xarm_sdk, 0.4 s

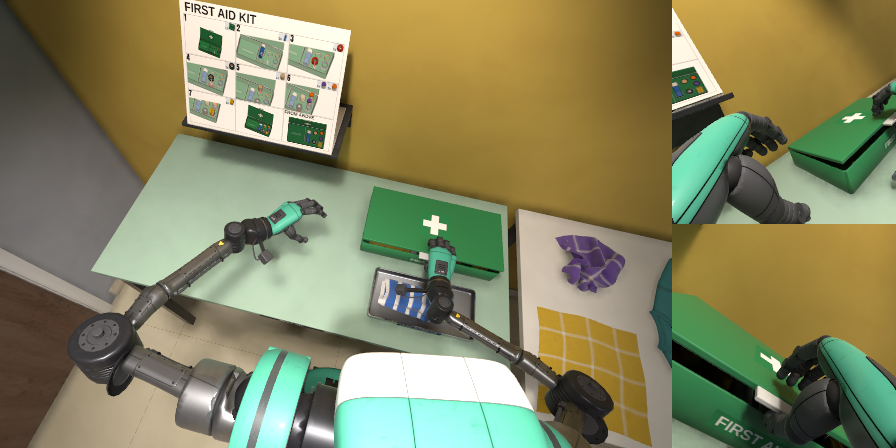R 547 -89 98, 60 1 -80, 80 1 60, 38, tips 15 20 124, 21 73 125, 4 73 125, -13 74 121, -27 76 109. L 489 265 194, 29 -58 -77, -75 36 -55, 73, tips 15 -2 125, 21 -90 125, 4 -90 125, -13 -92 122, -28 -92 108. Base. Camera 60 136 1019, 48 7 -87, 24 -97 5
right.set_servo_cartesian([546.8, -88.6, 97.6, 143.4, -0.2, 90.8])
right.set_gripper_position(337)
right.move_thumb(15.1, 19.7, 124.4)
right.move_index(21.0, 73.0, 125.3)
right.move_middle(4.3, 72.7, 125.1)
right.move_ring(-12.7, 73.9, 121.5)
right.move_little(-27.1, 75.7, 108.9)
left.set_servo_cartesian([489.5, 264.6, 193.8, -144.2, -19.3, -129.0])
left.set_gripper_position(646)
left.move_thumb(14.9, -2.5, 124.6)
left.move_index(21.2, -90.4, 125.1)
left.move_middle(3.6, -90.4, 125.3)
left.move_ring(-12.6, -91.6, 122.0)
left.move_little(-27.7, -92.0, 108.2)
base.move(0.0, 0.0, 0.0)

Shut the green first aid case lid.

right.set_servo_cartesian([546.2, -88.6, 91.2, 143.4, -0.2, 90.7])
right.set_gripper_position(325)
right.move_thumb(15.1, 20.9, 123.9)
right.move_index(21.0, 72.5, 125.7)
right.move_middle(4.3, 72.4, 124.7)
right.move_ring(-12.7, 74.1, 121.5)
right.move_little(-27.2, 75.5, 108.9)
left.set_servo_cartesian([489.5, 264.7, 193.8, -144.2, -19.3, -129.0])
left.set_gripper_position(645)
left.move_thumb(14.9, -2.6, 124.6)
left.move_index(21.1, -90.6, 125.1)
left.move_middle(3.7, -90.6, 125.3)
left.move_ring(-12.6, -91.8, 122.0)
left.move_little(-27.8, -93.1, 108.1)
base.move(0.2, -0.2, 0.0)
